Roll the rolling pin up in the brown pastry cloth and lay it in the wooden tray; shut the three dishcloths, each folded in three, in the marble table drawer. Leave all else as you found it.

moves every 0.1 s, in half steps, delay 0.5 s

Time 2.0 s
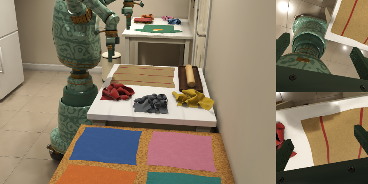C523 R466630673500600499503501600110e415529650 L487603759499600500496500400110e495543831

hold
R489496494
R475490483500498502500
R457480470501496504500
R442474461501494506500 L498498502
R433472456501494506500e410496529
R431472455501494506500e399520521
R431472453501494506500e397536518
R431474453499494508500e407542520
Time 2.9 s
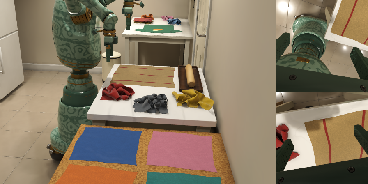C523 R463628671499600499502501600110e412528651 L487603759499600500496500400110e495543831

R431472451499494508500e413548523
R431472451501494508500e424542529
R429472451501494508500e436536531
R431472453499494508500e443544526
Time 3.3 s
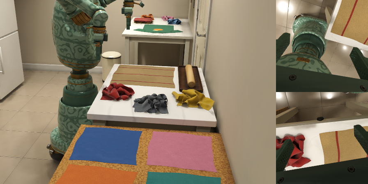C523 R448622661495600501498499600110e392528657 L487603759499600500496500400110e495543832

R431470453499494508500e440578516
R431472451501494508500e448606505
R435474452501496508500e464606500
R441474457499496508500e478590498
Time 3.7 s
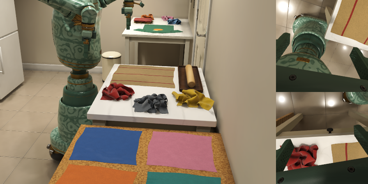C523 R433616651491600501494498600110e372538662 L487603759499600500496500400110e495543832

R451478465497496506500e492562497
R464484473499496506500e496538497
R479490482e501520496
R491494492
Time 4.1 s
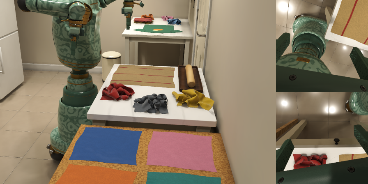C523 R418610641487599502489497599110e359554667 L487603759499600500496500400110e495543832

hold
hold
hold
hold
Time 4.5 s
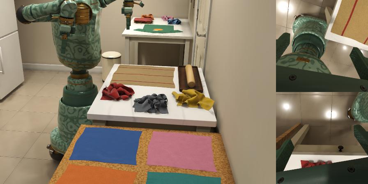C523 R409606634483599501486497599110e356569667 L487603759499600500496500400110e495543832

R519502505500498498500
R543502512501496496500e516484480
R562504519499494496500e527470472
R575506523499492494500 L500500500
R580506528501490494500
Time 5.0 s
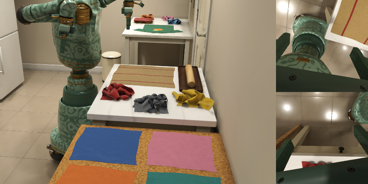C523 R408606634483598501487497599110e356570666 L487603759499600500496500400110e495543832

R578504530501492494500
R577504534501492492500e548506456
R577504536501492492500e553514454
R575502538501492492500
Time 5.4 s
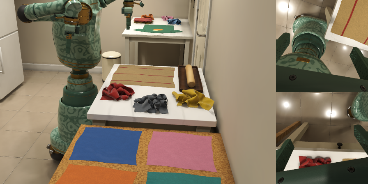C523 R416607636484599500484497599110e359567663 L487603759499600500496500400110e495543831

R570500539501490492500
R568500540501488494500
R566500542501488494500e569508465
R565498544501484494500
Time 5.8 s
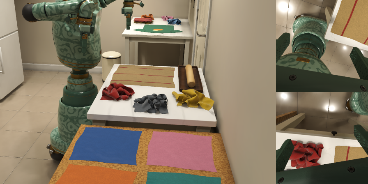C523 R434608642489599500477498597110e370565653 L487603759499600500496500400110e495543831

R565498546501480496500
R562498552501480496500
R560496553501480496500
R559496557501480496500
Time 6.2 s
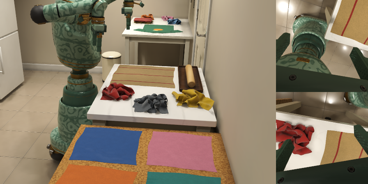C523 R450608651493600500470498595110e383565644 L487603759499600500496500400110e495543831

R559496559500480498500
R556494561500480498500
R554494562503480496500
R548492561501482496500e594522510
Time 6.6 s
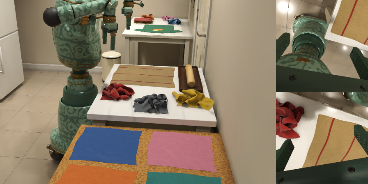C523 R465608661496600499457499590110e400567637 L487603759499600500496500400110e495543831

R541492556501484496500e580508516
R533494544500488498500
R521496530500492498500
R509498516500494498500
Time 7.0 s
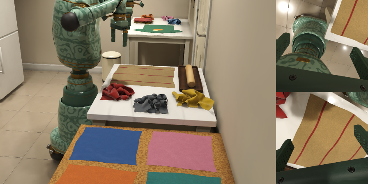C523 R478608674498600499443499582110e422573635 L487603759499600500496500400110e495543831

R501498504
hold
hold
hold
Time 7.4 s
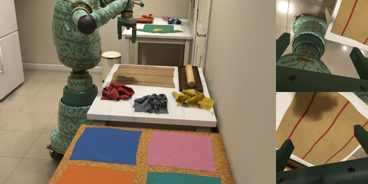C523 R488606686499600499434500575110e440576637 L487603759499600500496500400110e495543831

B500496499
B499488498
R498500498 B499479497
B498472495
B497465494
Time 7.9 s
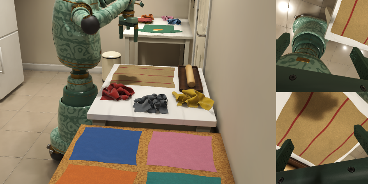C523 R489606688500600499432501573110e443576638 L487603759499600500496500400110e495543831

B497460493
B497456492
B497454492
B497453492
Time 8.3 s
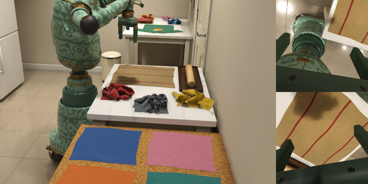C523 R488606683500600499432501574110e442576633 L487603754499600500496500400110e495543826

B497453492
B497456492
B497460493
B498466494
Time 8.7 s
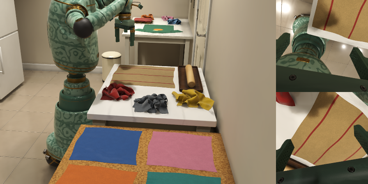C523 R484606664500600499434501575110e437576615 L484603735499600500493500400110e494543807

B498473495
B499480496
B499488498
B500494498
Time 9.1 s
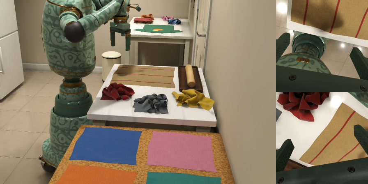C523 R479606641500600500436501577110e431576594 L481603712499600500491500400110e493543784

B503493489
B506484473
B508474458
B510465445
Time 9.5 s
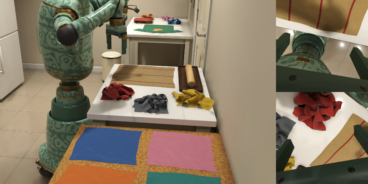C523 R475606627500600500437501578110e426576581 L479603698499600500489500401110e491543770

B511460437
B512458433
B512459435
B511462440
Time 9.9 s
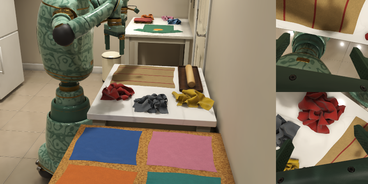C523 R473606621500600499440501580110e422576575 L479603692499600500486499401110e494543762

B509468450
B507476462
B505486477
hold
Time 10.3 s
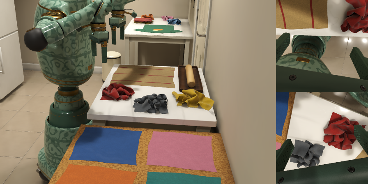C523 R455606589500600499456501590110e397576555 L474603658499600500467500405110e503543725

hold
hold
hold
hold
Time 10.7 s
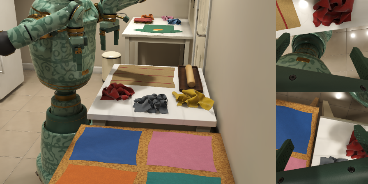C523 R436606566500600500471500596110e373576542 L466603631499600501453501412110e505543693

hold
hold
hold
hold
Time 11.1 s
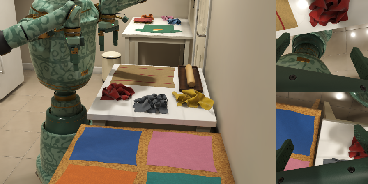C523 R435606565500600499472501596110e371576541 L465603630499600500452500412110e505543690

L517500517500506500500
L536500539500512500497
L555500558500516498500
L565502568500520498500
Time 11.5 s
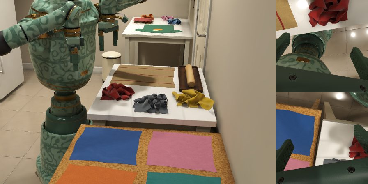C523 R435606565500600499472501596110e371576541 L465603629499600501452500412110e505543690

L571504569500524498500e537530588
L573506568502524498495e532536585
L574508566503522496500e522532581
L574510564503522496500e516534580
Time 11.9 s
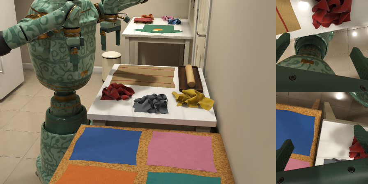C523 R435606565500600499472501596110e371576541 L469603633499600500448500415107e508544695

L573510560502524498500
L573512556502524498496
L574514554503522496500
L575514550501522496500
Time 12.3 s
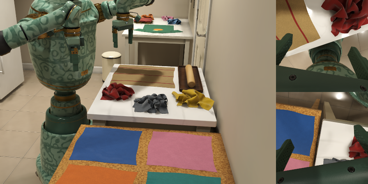C523 R435606565500600499472501596110e371576541 L484604647500600500434500425102e515550713

L573514545500524498500
L574516541502524498496
L573516537503522496500
L571518533501522496500
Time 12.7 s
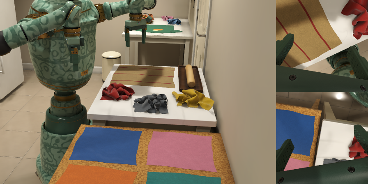C523 R435606565500600499472501596110e371576541 L501606660502600500422501438098e518558730

L574518529500522498500
L575520525500522498495e498536512
L572520519500522498500e502536498
L573522515503522496497
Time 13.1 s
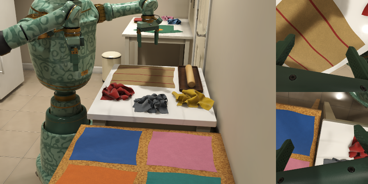C523 R435606565500600499472501596110e371576541 L517610670503600500412502453094e517566742

L573526513503522496500
L573530511500520498496
L572538509500520498500
L574544507501520496497
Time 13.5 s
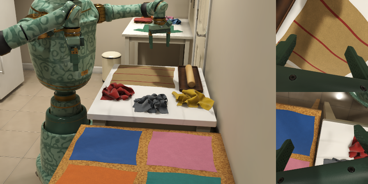C523 R435606565500600499472501596110e371576541 L534614677504600499405504468089e517573747

L574550505501520496500
L570550504500520498497
L567550502500518498500
L559544498501514496500
